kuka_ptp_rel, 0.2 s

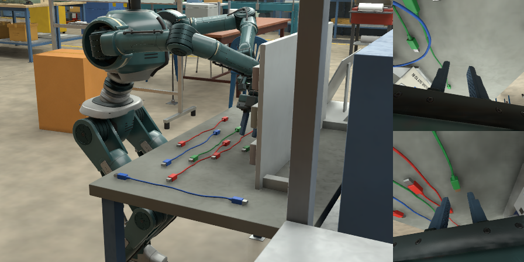R joints 98 5 -125 60 -81 88 -34, 554 -149 61, -4 -46 -89, 100 -9 0, 34. L joints 103 28 -117 104 -99 91 -32, 461 195 81, 14 45 -88, -96 29 -1, 34. Torso joints 310. Base. Camera 1134 -1653 555, -44 85 -29, 89 46 0

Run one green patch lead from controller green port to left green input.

R: PTP_REL {A1 -2.16, A2 -0.21, A3 -0.73, A4 -0.37, A5 -1.21, A6 -1.89, A7 0.38}
L: PTP_REL {A1 0.01, A2 0.05, A3 -0.01, A4 0.07, A5 -0.03, A6 -0.02, A7 0.03}
SET_base({forward 0.0, left -0.3, turn_left -0.01})
